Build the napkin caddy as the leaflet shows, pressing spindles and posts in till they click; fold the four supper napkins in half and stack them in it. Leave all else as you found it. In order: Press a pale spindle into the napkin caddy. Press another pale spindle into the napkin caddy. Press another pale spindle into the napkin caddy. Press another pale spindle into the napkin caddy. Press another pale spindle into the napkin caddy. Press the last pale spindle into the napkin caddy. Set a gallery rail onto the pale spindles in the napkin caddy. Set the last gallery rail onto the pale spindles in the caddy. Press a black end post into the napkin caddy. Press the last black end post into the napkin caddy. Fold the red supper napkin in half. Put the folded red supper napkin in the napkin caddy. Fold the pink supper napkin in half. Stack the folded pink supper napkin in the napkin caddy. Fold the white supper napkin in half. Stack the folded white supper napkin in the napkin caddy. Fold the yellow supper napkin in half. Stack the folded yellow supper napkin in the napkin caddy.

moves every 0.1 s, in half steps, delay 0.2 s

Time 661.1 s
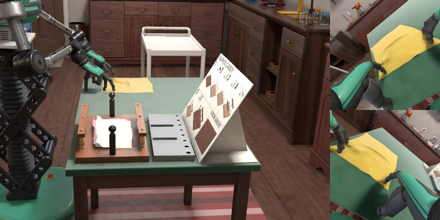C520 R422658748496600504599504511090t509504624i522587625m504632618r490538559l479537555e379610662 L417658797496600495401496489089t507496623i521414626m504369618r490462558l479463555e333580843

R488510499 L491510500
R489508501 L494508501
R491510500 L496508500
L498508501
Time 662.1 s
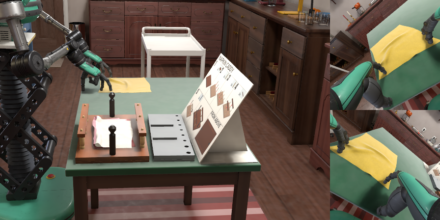C520 R420658748496600504599504511090t509504624i522587625m504632618r490538559l479537555e377610661 L414658797496600495401496489089t507496623i521415626m504369618r490462558l479463555e332578844

R510484502499498503500 L513486503501498502500
R518478504 L521482503503498501500
R530484507 L533488503
R541494506499500498500 L543496505502500499500
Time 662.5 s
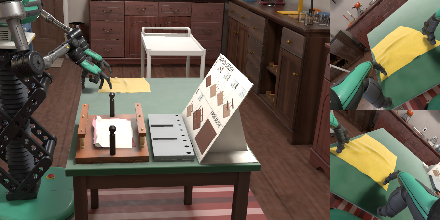C520 R420655748494600504599505511087t509504624i521582625m504632618r490538559l479537555e378610661 L415655797495600495401495489087t507496623i521418626m504369618r490462558l479463555e333577844

R547500505 L546502506
R547504505 L546504506499500498500
R548502507501500497500 L546504506
R547502508 L546504506501498497500
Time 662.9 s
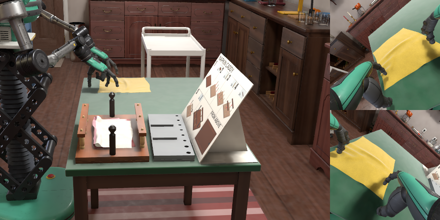C520 R430653749495600503599505511088t509504624i521582625m504632618r490538559l479537555e383609664 L424653797496600496401496489087t507496623i521418626m504369618r490462558l479463555e337582842

R547504505e515496499 L546504506
R547504505499500498500 L546504506501500497500
R548504507 L546504506
R548502507501500497500 L547504508501500497500
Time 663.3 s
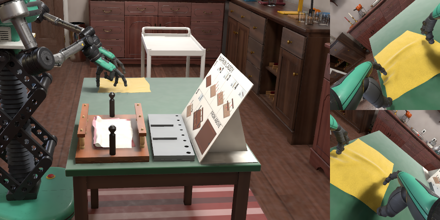C520 R439653750496600504599503511088t509504624i521582625m504632618r490538559l479537555e388608667 L434653798498600496401497489087t507496623i521418626m504369618r490462558l479463555e343586840

R547506505 L544506507
R546508506 L543506505499498498500
R541510506 L541510506
R536512504 L534512505
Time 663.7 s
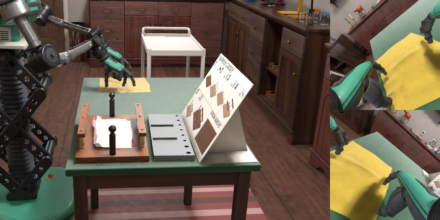C520 R448653751497600504599502511088t509504624i521582625m504632618r490538559l479537555e391606669 L441653799499600496401498489087t507496623i521418626m504369618r490462558l479463555e347589837

R527512504 L525510505
R518510504 L517508503
hold
L505506502
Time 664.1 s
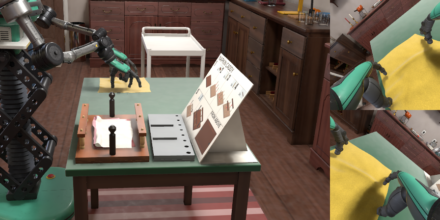C520 R454654752497600504599502511088t509504624i521582625m504632618r490538559l479537555e394605673 L448654800499600496401499489087t507496623i521418626m504369618r490462558l479463555e352592835

hold
hold
Rt502510500i500495500
Rt503518500
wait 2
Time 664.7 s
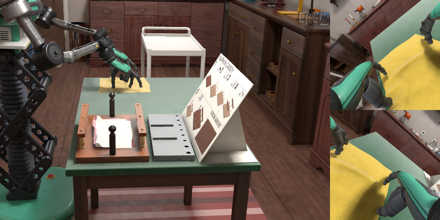C520 R454654752497600504599502511085t510506624i521580625m504632618r490538559l479537555e394605673 L448654800499600496401499489087t507496623i521418626m504369618r490462558l479463555e352592834

hold
hold
hold
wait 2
Lt502487501i500505500
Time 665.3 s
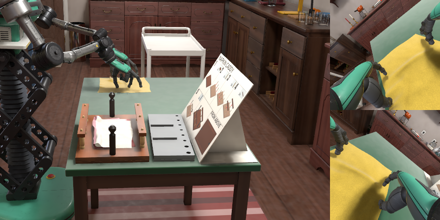C520 R454654752497600504599502511067t512522624i521577625m504632618r490538559l479537555e394605673 L448654800499600496401499489087t507496623i521418626m504369618r490462558l479463555e352592834

Lt503482501
hold
hold
hold
hold
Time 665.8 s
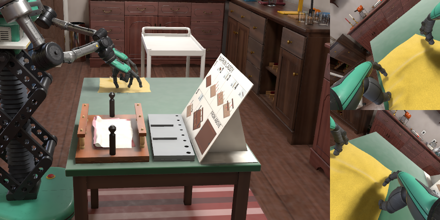C520 R454654752497600504599502511067t512522624i521577625m504632618r490538559l479537555e394605673 L448654800499600496401499489068t510479624i521423626m504369618r490462558l479463555e352592834

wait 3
R505508502 L503508501
R503510501 L501510502
R503514501499500498500 L501514502
R503516501 L499516503
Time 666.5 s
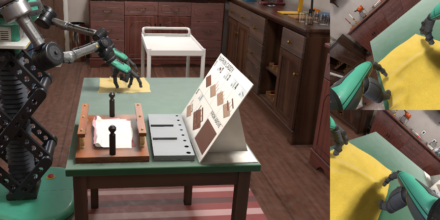C520 R455655752497600504599502511067t512522624i521577625m504632618r490538559l479537555e394605673 L448655800499600496401499489067t510478624i521423626m504369618r490462558l479463555e352592834

R504514503 L498514501
R504510503 L501512502
R503508501
hold
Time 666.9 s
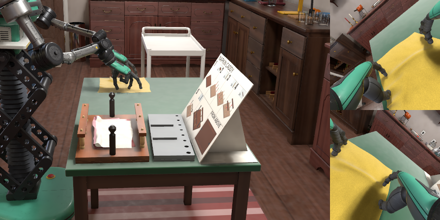C520 R454657752498600504599501511067t512522624i521577625m504632618r490538559l479537555e394605673 L447657800499600496401499489067t510478624i521423626m504369618r490462558l479463555e351592834

hold
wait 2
R504506503
R504508503 L505506502
R504510503 L504508503
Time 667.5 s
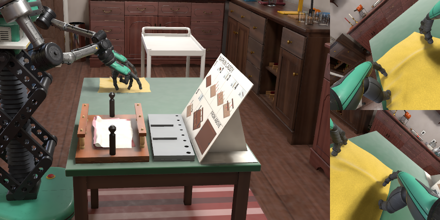C520 R454657752498600504599501511067t512522624i521577625m504632618r490538559l479537555e393605673 L447657800499600496401499489067t510478624i521423626m504369618r490462558l479463555e351592834

R504510503 L504510503
R503510501 L504510503
R503510501 L504510500
R504510500
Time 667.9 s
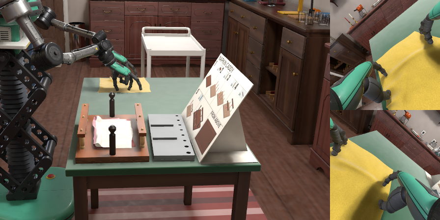C520 R454658752498600504599501511067t512522624i521577625m504632618r490538559l479537555e393605673 L447658800499600496401499488067t510478624i521423626m504369618r490462558l479463555e351592834

R504512500 L503510501
hold
Lt501500500
hold
R504510500
